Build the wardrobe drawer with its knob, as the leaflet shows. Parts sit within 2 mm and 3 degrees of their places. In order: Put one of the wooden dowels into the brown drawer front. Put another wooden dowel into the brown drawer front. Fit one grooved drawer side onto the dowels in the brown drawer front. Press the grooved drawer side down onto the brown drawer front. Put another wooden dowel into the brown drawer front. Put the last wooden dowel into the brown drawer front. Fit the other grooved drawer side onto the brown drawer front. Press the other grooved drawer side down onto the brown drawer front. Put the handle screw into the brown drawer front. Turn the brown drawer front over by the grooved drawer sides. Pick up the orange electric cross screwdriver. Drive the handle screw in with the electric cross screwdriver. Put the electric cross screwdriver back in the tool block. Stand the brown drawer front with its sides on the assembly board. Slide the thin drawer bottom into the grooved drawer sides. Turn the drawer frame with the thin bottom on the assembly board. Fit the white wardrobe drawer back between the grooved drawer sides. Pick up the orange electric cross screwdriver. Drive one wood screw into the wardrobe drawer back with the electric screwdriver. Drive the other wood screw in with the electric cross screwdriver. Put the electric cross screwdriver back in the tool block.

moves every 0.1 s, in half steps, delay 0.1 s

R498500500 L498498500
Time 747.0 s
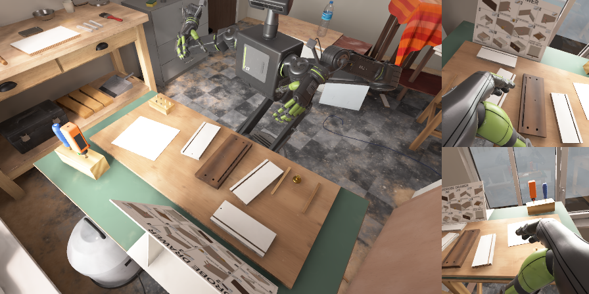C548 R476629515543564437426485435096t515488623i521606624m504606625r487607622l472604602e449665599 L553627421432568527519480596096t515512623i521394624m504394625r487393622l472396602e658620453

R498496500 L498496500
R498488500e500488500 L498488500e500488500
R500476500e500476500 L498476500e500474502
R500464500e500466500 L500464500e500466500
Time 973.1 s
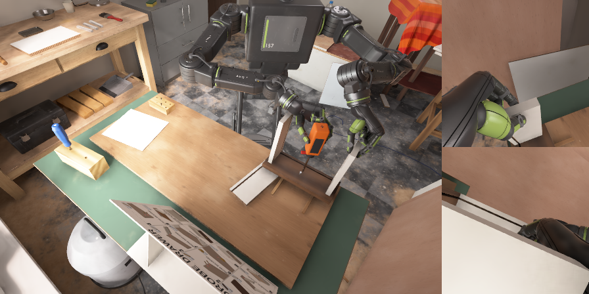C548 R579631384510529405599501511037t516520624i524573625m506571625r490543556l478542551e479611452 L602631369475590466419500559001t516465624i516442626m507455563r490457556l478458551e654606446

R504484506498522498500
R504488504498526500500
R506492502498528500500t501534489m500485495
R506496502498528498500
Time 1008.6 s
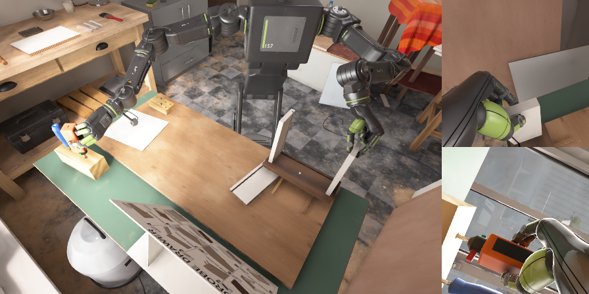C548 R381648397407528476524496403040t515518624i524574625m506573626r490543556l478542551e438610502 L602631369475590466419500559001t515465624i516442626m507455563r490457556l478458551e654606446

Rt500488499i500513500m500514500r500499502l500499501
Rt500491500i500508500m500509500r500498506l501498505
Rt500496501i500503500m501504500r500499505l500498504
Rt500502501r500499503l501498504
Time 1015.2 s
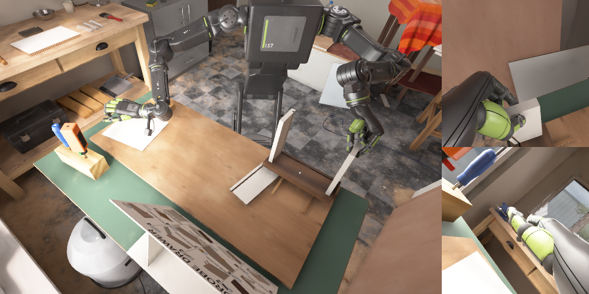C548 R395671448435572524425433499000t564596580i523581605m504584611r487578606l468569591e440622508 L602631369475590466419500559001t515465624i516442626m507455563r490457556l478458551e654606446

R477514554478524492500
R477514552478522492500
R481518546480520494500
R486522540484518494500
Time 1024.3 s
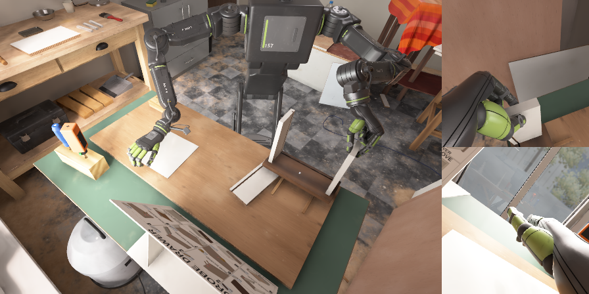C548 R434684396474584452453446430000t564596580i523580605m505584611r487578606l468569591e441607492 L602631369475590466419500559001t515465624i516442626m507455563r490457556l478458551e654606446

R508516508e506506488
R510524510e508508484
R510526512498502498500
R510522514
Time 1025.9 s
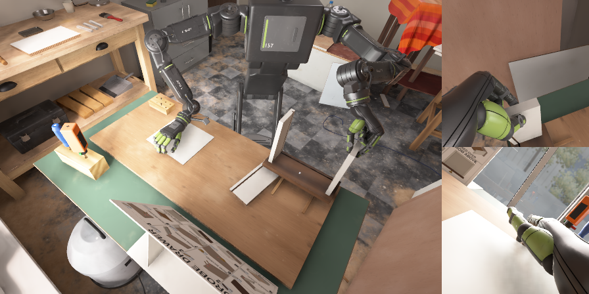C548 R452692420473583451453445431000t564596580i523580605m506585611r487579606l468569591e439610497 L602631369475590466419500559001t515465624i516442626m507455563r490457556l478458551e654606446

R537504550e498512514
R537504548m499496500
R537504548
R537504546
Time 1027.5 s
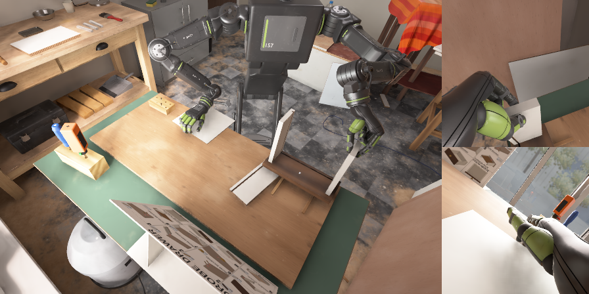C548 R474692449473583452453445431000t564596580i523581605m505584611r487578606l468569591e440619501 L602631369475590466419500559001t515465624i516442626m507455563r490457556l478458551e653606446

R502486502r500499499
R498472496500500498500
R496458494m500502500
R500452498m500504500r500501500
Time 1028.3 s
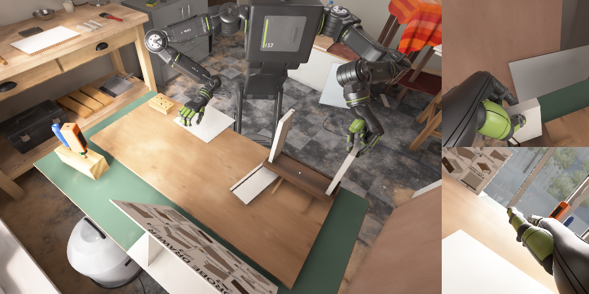C548 R474680448474584452452446431000t564596580i523580605m505583611r487578605l468569591e437612507 L602631369475590466419500559001t515465624i516442626m507455563r490457556l478458551e653606446

hold
hold
R504488504
R506474508
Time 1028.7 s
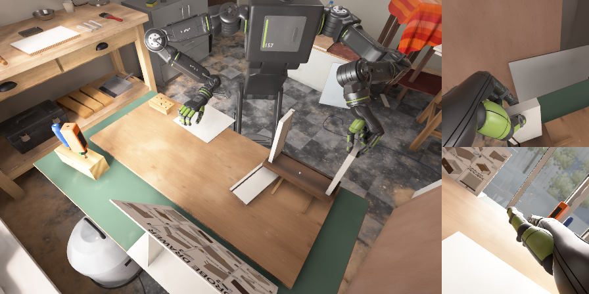C548 R474680449474584452452446431000t564596580i523580605m505584611r487578605l468569591e437612507 L602631369475590466419500559001t515465624i516442626m507455563r490457556l478458551e653606446

R508460512
R508452514
R506460510
R504478506
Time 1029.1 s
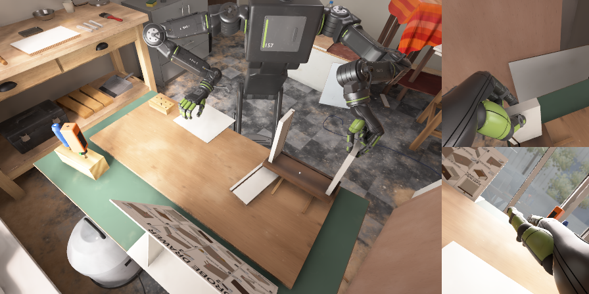C548 R475671451474584452452446431000t564596580i523580605m505584611r487578605l468569591e435607511 L602631369475590466419500559001t515465624i516442626m507455563r490457556l478458551e653606446

R502490502
hold
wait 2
Rt502498501i500501502
Rt511479514i498506511m500491497r500496499l500499500
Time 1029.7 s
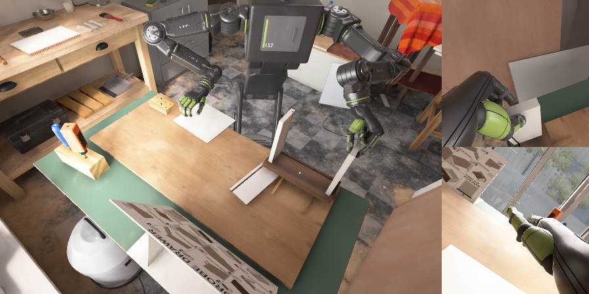C548 R475670451474584452452446431000t564596580i523580605m505584611r487578605l468569591e435607512 L602631369475590466419500559001t515465624i516442626m507455563r490457556l478458551e653606446

Rt506448532i495515518m500474487r501480491l501494498
Rt480420542i494518516m501465473r502467476l505479488
Rt445414529i495514507m502473472r503469466l509473479
Rt449440513i497507501r502483472l507478474
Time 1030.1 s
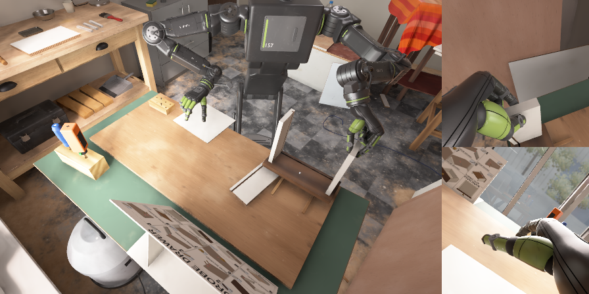C548 R475670451474584452452446431027t563534619i518600624m505553591r488551589l472555584e435607512 L602631369475590466419500559001t515465624i516442626m507455563r490457556l478458551e653606446

Rt464469499i498505499m501496492l507490481
Rm500498494r500499494
Rt494496499m500498496l502500496
Rt498505501i500497501r500499499l501500498
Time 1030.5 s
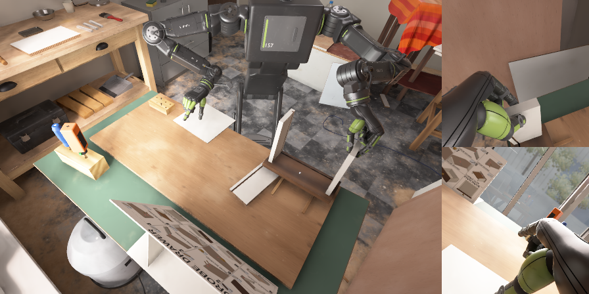C548 R475670451474584452452446431072t517489623i515606623m506545576r490541567l478539561e435607512 L602631369475590466419500559001t515465624i516442626m507455563r490457556l478458551e653606446

R500494492502498504500t499516501i500488502m500499499
R494488478504496508500t500513501
R489478454508494514500t500510500i500486500
R485470434514492520500i500489500
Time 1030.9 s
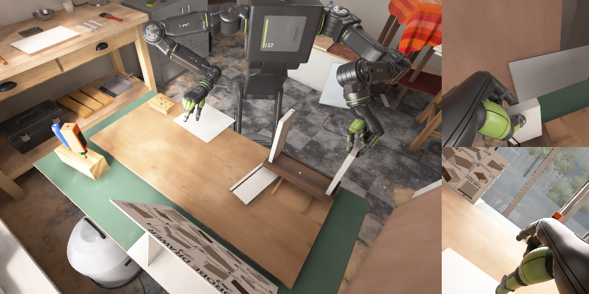C548 R474668447472584454456446428052t515502627i515594626m506543574r490540566l478539560e435606512 L602631369475590466419500559001t515465624i516442626m507455563r490457556l478458551e653606446

R489460422518490522500t500503498i500489500
R495452418518488522500t500510499i500488500
R505444418518486520500t500512500i500488500e506486460
R515440420520484520500t500512500i500495500e509482450
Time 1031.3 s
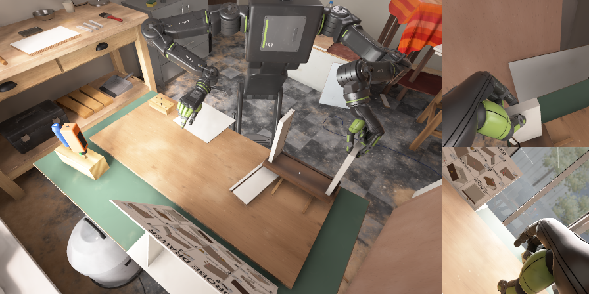C548 R471660430461584462471450418037t515509624i515579625m506543574r490540566l478539560e436604508 L602631369475590466419500559001t515465624i516442626m507455563r490457556l478458551e653606446

R527436424520482518500t500510500i500495500e513482444
R541436429520482516500i501491498m500500499r500500499
R553438439520480514500t500499500i500497500m500501500
R563440445520478510500t500506499i500492499m500500499
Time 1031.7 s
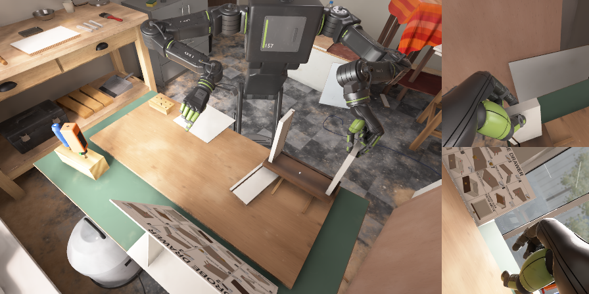C548 R478647413455584470489461408021t515521624i516570625m506543574r490540566l478539560e439600495 L602631369475590466419500559001t515465624i516442626m507455563r490457556l478458551e653606446

R571444453518476508500t501522495i502480495m500500498r500501498l501501498
R576446461518476508500t500501500i500503500m500500501r500500501l501500500e537468432 Le500500500
R582448469516474508500r500500501e543464435
R588452475516472506500l500500501
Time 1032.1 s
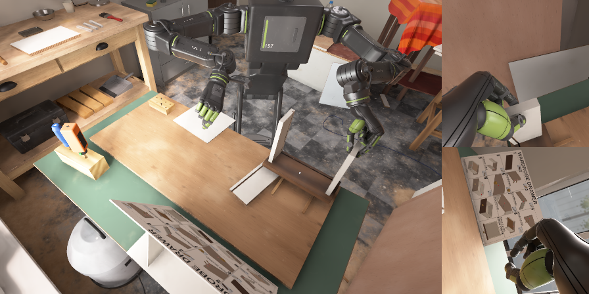C548 R494635403454585474509475404009t515530623i516563624m506544574r490540565l479539559e446595480 L602631369475590466419500559001t515465624i516442626m507455563r490457556l478458551e654606446

R590456481514472504500i499505501
R592456485512472504500
R594460489512470504500
R594462495512470502500e551468457
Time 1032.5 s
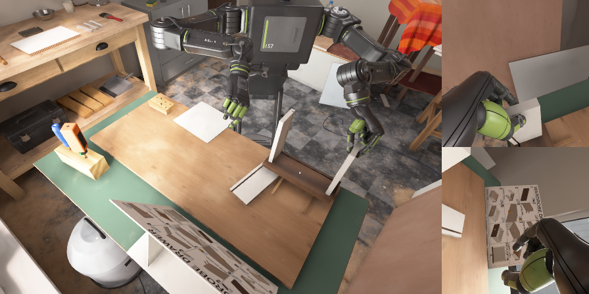C548 R514626399457586473531487406022t515521624i515573625m506544575r490540566l479539559e455588468 L602631369475590466419500559001t515465624i516442626m507455563r490457556l478458551e654606446

R594462501510470502500
R594464503508468502500
R592468509508468500500
R590466513506468500500
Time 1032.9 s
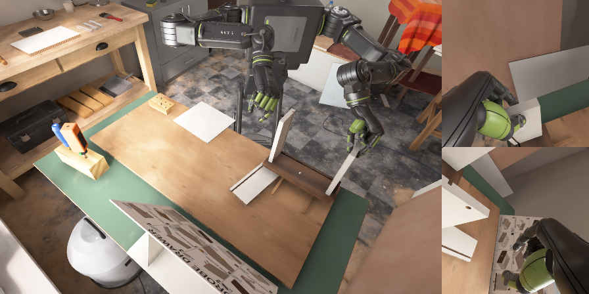C548 R535618399461587471553495415022t515521624i515573626m506544575r490540566l479539559e466582459 L602631369475590466419500559001t515465624i516442626m507455563r490457556l478458551e654606446

R588466515506468502500
R586470517506468502500e544480479
R574482517504472500500e538486482
R556496513502478500500
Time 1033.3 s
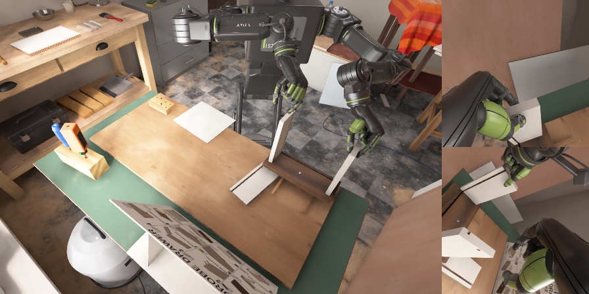C548 R554612402468588466572500430022t515521624i515573626m506544575r490540566l479539559e477578453 L602631369475590466419500559001t515465624i516442626m507455563r490457556l478458551e654606446

R534518506502486500500
R514534504
R500534502500498498500
R498524502
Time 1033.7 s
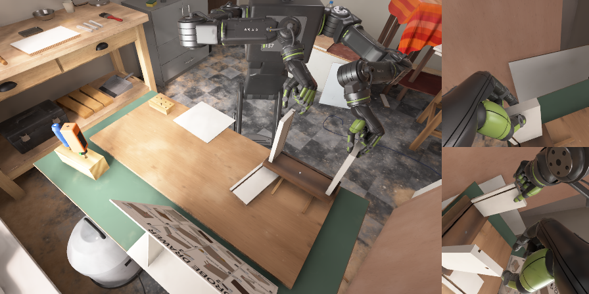C548 R561618403471589465578500437022t515521624i515573626m506544575r490540566l479539559e481580451 L602631369475590466419500559001t515465624i516442626m507455563r490457556l478458551e654606446

R498512502
hold
hold
hold
hold
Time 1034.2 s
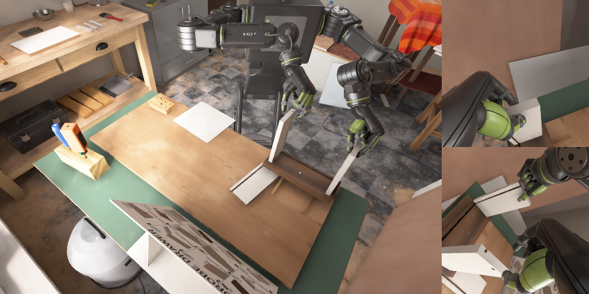C548 R561620402471589465578500437022t515521624i515573626m506544575r490540566l479539559e481582451 L602631369475590466419500559001t515465624i516442626m507455563r490457556l478458551e654606446

hold
R496498502
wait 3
R500502504
R498506506
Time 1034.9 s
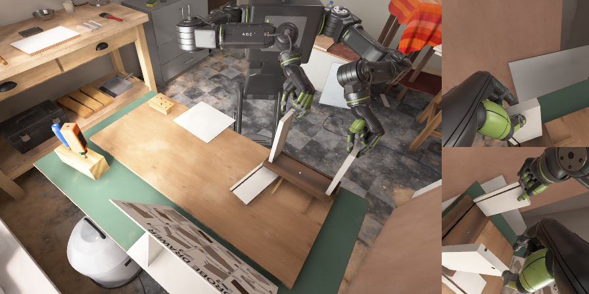C548 R560620402471589465578500437022t515521624i515573626m506544575r490540566l479539559e480582451 L602631369475590466419500559001t515465624i516442626m507455563r490457556l478458551e654606446

R496514508
R496520510500498502500
R498524510
R498526510
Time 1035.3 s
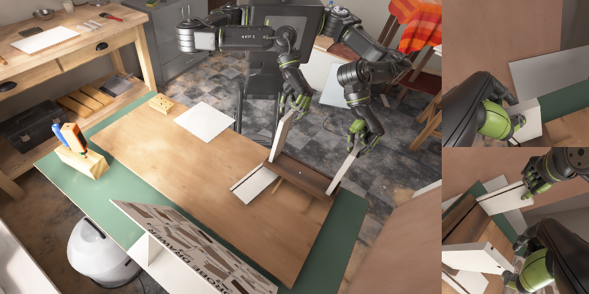C548 R560624404471589464578501438022t515521624i515573626m506544575r490540566l479539559e479584451 L602631369475590466419500559001t515465624i516442626m507455563r490457556l478458551e654606446

R496524510
R496522512
R498516508500500502500e498504500
R498510506e500498500
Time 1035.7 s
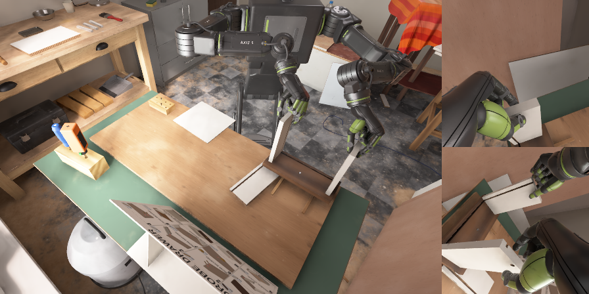C548 R559629405471589465578501438022t515521624i515573626m506544575r490540566l479539559e479586451 L602631369475590466419500559001t515465624i516442626m507455563r490457556l478458551e654606446

R500502504
hold
hold
Rt500505500i500495500
hold
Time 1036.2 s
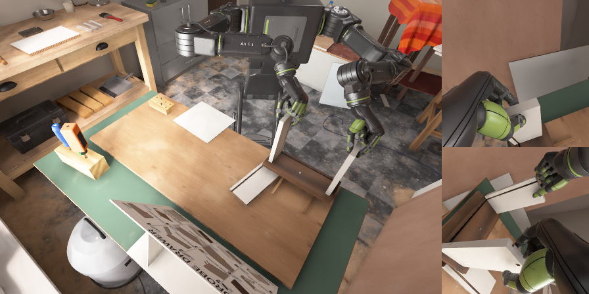C548 R559630406470589465578501438022t515521624i515573626m506544575r490540566l479539559e479586451 L602631369475590466419500559001t515465624i516442626m507455563r490457556l478458551e654606446

Ri500494500
Rt500503500i500494500
Rt500503500i500494500
Rt500503500i500494500
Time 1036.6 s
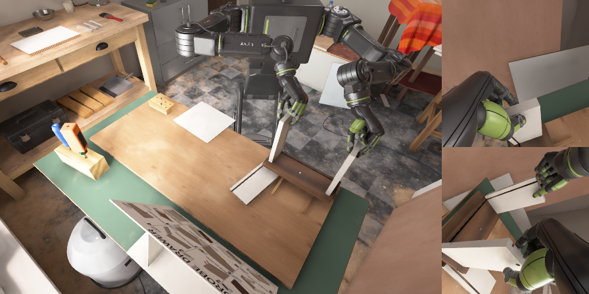C548 R559630406470589465578501438014t515526624i515566626m506544575r490540566l479539559e479586451 L602631369475590466419500559001t515465624i516442626m507455563r490457556l478458551e654606446

Rt500503500i501494500
Rt500504500i501494500
Ri500499499
Rt500504500
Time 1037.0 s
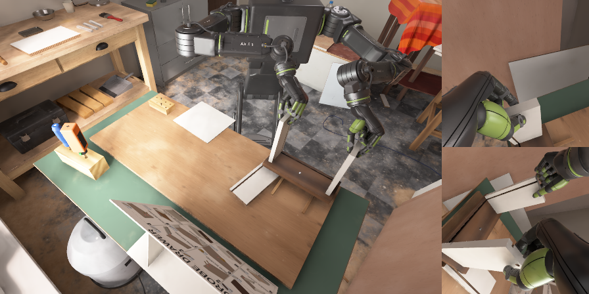C548 R559630406470589465578501438007t515530624i516560626m506544575r490540566l479539559e479586451 L602631369475590466419500559001t515465624i516443626m507455563r490457556l478458551e654606446

Rt500504500i500500499
Rt500504500
Rt499500500
Rt501515494i502484494m500500498r500500498l500500499
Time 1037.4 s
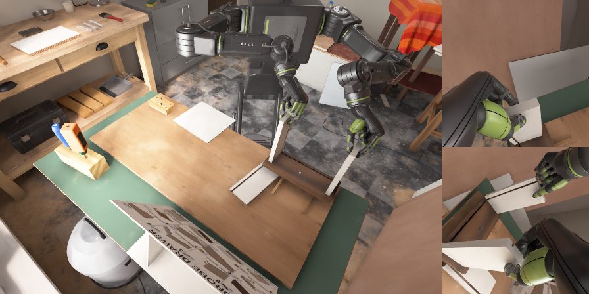C548 R559630406470589465578501438004t515533624i516561625m506544575r490540566l479539559e479586451 L602631369475590466419500559001t515465624i516443626m507455563r490457556l478458551e654606446

Rt504530486i506469485m500500497r500500497l501500497
Rt506540478i509461476m500500497
Rt505538479m500500497r500500497l501501497
Rm500500497r500500497
Rm500500497l500500498
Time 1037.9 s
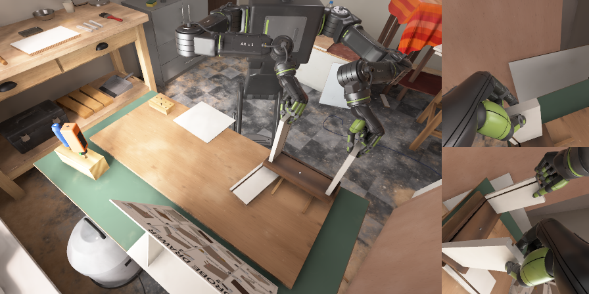C548 R559630406470589465578501438000t516536623i516559625m506544571r490540562l479540556e479586451 L602631369475590466419500559001t515465624i516442626m507455563r490457556l478458551e654606446

R500494502m500500497r500500497l500500498 L500492504
R500486502 L500486504
R500476504m500500497r500501497l500501498 L498476502
R500464504 L498464504
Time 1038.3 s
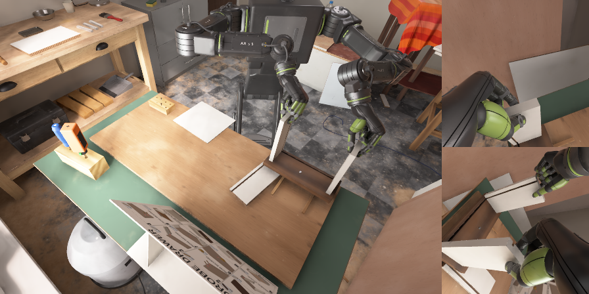C548 R559629405470589465578501438001t516536623i516559625m506544568r490540559l479540554e479586451 L602630369475591466419500559001t515465624i516442626m507455563r490457556l478458551e654605446

R500452504m500500497r500501498l500501498 L500452504
R500446504 L500446504
R500448504m500500497r500501499l500501499 L498446504
R500456502 L498456504e494474496
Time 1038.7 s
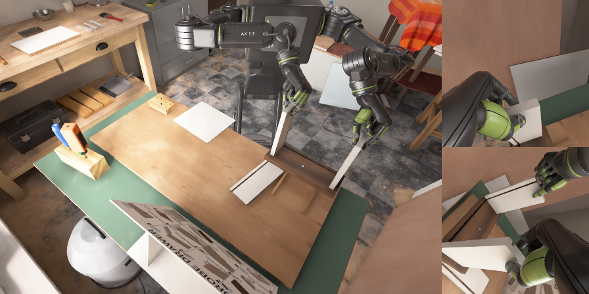C548 R559618406470589465578501438001t516536623i516559625m507544564r490541557l478541551e479580452 L602619369475590466419500559001t515465624i516442626m507455563r490457556l478458551e652600445

R500468502 L500468504
R500478504m500501499r500501499 L500480504
hold
hold
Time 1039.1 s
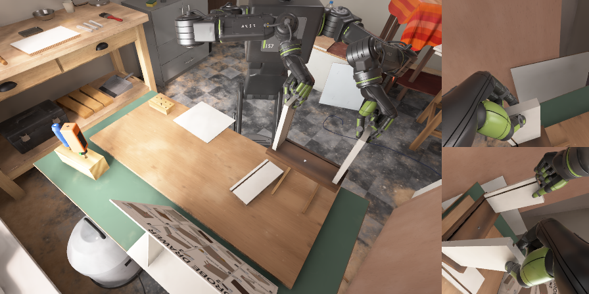C548 R559614406470589465578501438001t516536623i516559625m507545563r490542556l478542551e480578452 L602615369475591466419500559001t515465624i516442626m507455563r490457556l478458551e652597445

hold
B500498499
L500494504 B498491496
B495481492
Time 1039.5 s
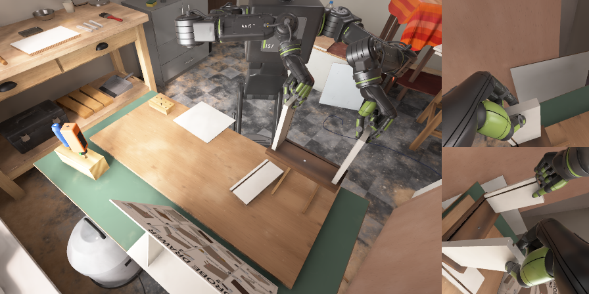C548 R558614406470589465578502437001t516536623i516559625m507545562r490543556l478542551e478578453 L601615369474590466419499559001t515465624i516442626m507455563r490457556l478458551e650597444

B492470488
B490459483
B487451480
B486446478
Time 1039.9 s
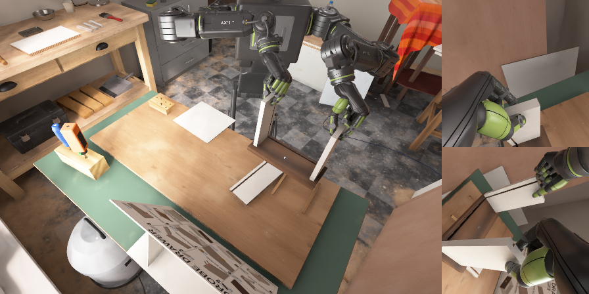C548 R539614411468589466575502434001t516536623i516559625m507545562r490543556l478542551e463578459 L580615372473590467422499562001t515465624i516442626m507455563r490457556l478458551e636597445

B485442476
B484441475
R504496502 B484442476
B486445477
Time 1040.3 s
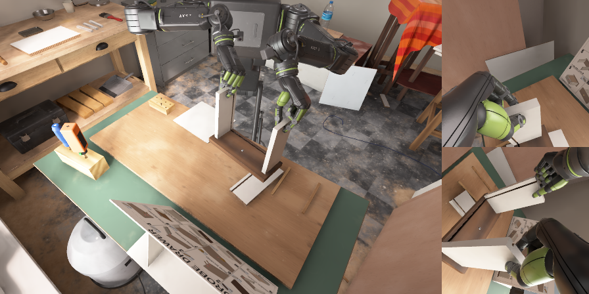C548 R504614421466589468570501429001t516536623i516559625m507545562r490543556l478542551e434578474 L543615380471591469426500568001t515465624i516442626m507455563r490457556l478458551e605597448

Lt508462480i510543472 B487450479
B489458482
B491467486
B494477491
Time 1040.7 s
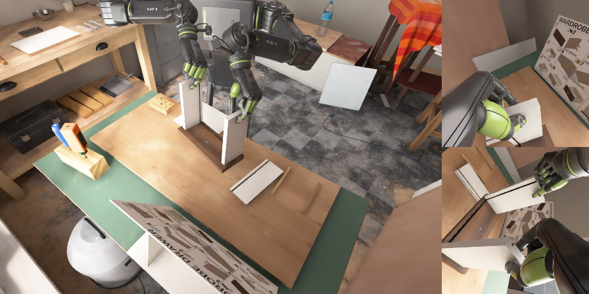C548 R474614433465589470566501424001t516536623i516559625m507545562r490543556l478542551e406578492 L510615389469591471431500572002t516465624i516442626m507455563r490457556l478458551e574597454

B497488496
hold
hold
hold
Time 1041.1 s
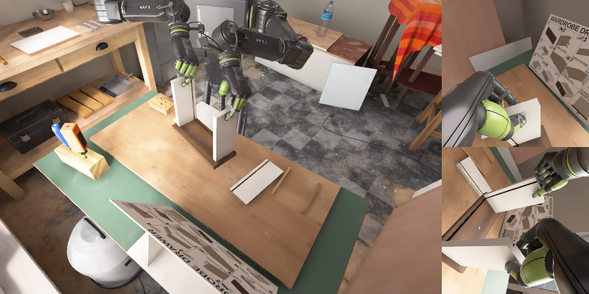C548 R472614434464589471565501424001t516536623i516559625m507545562r490543556l478542551e403578494 L507615390469591471432500573002t516465624i516442626m507455563r490457556l478458551e571598455

hold
hold
hold
hold
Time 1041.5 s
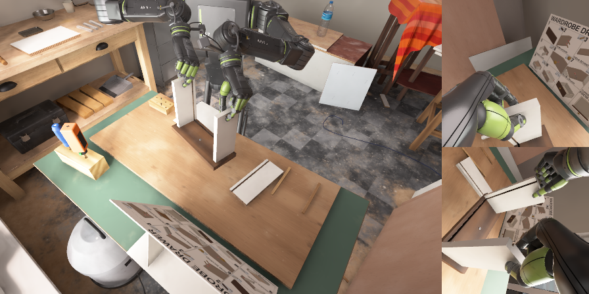C548 R472614434464589471565501424001t516536623i516559625m507545562r490543556l478542551e402578495 L507615390469591471432500573002t516465624i516442626m507455563r490457556l478458551e570597455

hold
R502496502
hold
R496496500500498500500 L500494504500498500500
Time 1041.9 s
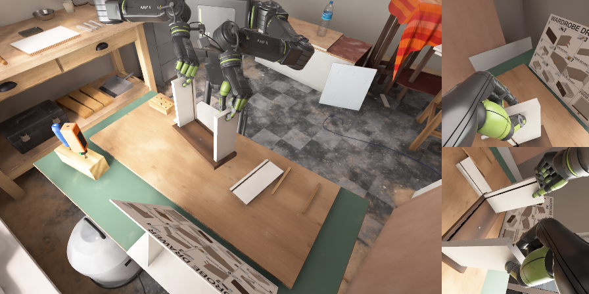C548 R472614434464589471565502424001t516536623i516559625m507545562r490543556l478542551e402578495 L507615390469591471432500573002t516465624i516442626m507455563r490457556l478458551e570597455

R490496494500494500500 L500494504500494500500
R482496486500488500500 L500494502500488500500
R474496480500484500500 L500496500500482500500
R468494472500480500500 L500496500502478500500
